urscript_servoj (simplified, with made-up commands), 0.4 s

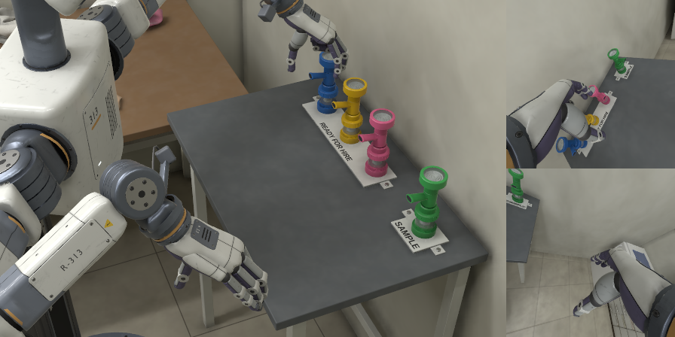R joints 110 89 -79 135 85 -86 47, 400 -330 318, 0 0 -100, 100 0 0, 96, tips 15 -12 123, 21 106 124, 4 106 125, -13 107 122, -28 104 102. L joints 111 74 -93 124 77 -76 49, 489 294 292, 0 0 -100, -100 5 0, 80, tips 15 1 125, 24 -94 125, 6 -94 125, -10 -40 66, -21 -39 60. Torso joints 740. Base. Camera 561 -1046 1186, -11 74 -66, 99 14 -1
right: servoj([1.9189, 1.5462, -1.3862, 2.3648, 1.4850, -1.4970, 0.8214])
right: rq_move(0)
right: set_thumb([0.015, -0.012, 0.123])
right: set_index([0.021, 0.106, 0.124])
right: set_middle([0.004, 0.106, 0.125])
right: set_ring([-0.013, 0.107, 0.122])
right: set_little([-0.028, 0.104, 0.102])
left: servoj([1.9419, 1.2919, -1.6214, 2.1660, 1.3475, -1.3332, 0.8608])
left: rq_move(43)
left: set_thumb([0.015, 0.001, 0.125])
left: set_index([0.024, -0.094, 0.125])
left: set_middle([0.006, -0.094, 0.125])
left: set_ring([-0.010, -0.040, 0.066])
left: set_little([-0.021, -0.039, 0.060])
set_torso([0.740])
set_base([0.000, 0.000, 0.0000])

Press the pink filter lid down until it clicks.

halt
